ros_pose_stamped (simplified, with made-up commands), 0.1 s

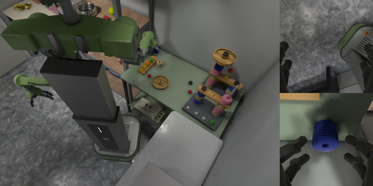R 708 -316 813, 46 -24 -85, 46 89 0, 66, tips 19 -41 146, 18 41 147, -18 41 146, -18 -41 146. L 12 509 842, 0 0 -100, 51 -86 0, 126, tips 18 74 147, 18 -74 147, -18 -74 147, -18 74 147. Base. Camera -546 -357 1942, 53 9 -84, 12 -99 -3
right_pose: {position: {x: 0.7085, y: -0.3159, z: 0.8130}, orientation: {x: 0.229, y: 0.935, z: -0.065, w: 0.263}}
right_gripper: {position: 0.0655}
right_thumb: {thumb_x: 0.0186, thumb_y: -0.0407, thumb_z: 0.1464}
right_index: {index_x: 0.0184, index_y: 0.0408, index_z: 0.1468}
right_middle: {middle_x: -0.0184, middle_y: 0.0410, middle_z: 0.1464}
right_ring: {ring_x: -0.0184, ring_y: -0.0410, ring_z: 0.1464}
left_pose: {position: {x: 0.0119, y: 0.5085, z: 0.8417}, orientation: {x: 0.964, y: 0.265, z: -0.001, w: 0.001}}
left_gripper: {position: 0.1261}
left_thumb: {thumb_x: 0.0184, thumb_y: 0.0740, thumb_z: 0.1466}
left_index: {index_x: 0.0184, index_y: -0.0741, index_z: 0.1465}
left_middle: {middle_x: -0.0184, middle_y: -0.0741, middle_z: 0.1465}
left_ring: {ring_x: -0.0184, ring_y: 0.0741, ring_z: 0.1465}
base: {forward: 0.0000, left: 0.0000, turn_left: 0.000}

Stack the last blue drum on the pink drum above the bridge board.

right_pose: {position: {x: 0.7088, y: -0.3163, z: 0.8081}, orientation: {x: 0.225, y: 0.936, z: -0.064, w: 0.263}}
right_gripper: {position: 0.0660}
right_thumb: {thumb_x: 0.0186, thumb_y: -0.0403, thumb_z: 0.1463}
right_index: {index_x: 0.0184, index_y: 0.0411, index_z: 0.1468}
right_middle: {middle_x: -0.0184, middle_y: 0.0408, middle_z: 0.1463}
right_ring: {ring_x: -0.0184, ring_y: -0.0408, ring_z: 0.1463}
left_pose: {position: {x: 0.0121, y: 0.5085, z: 0.8417}, orientation: {x: 0.964, y: 0.265, z: -0.001, w: 0.001}}
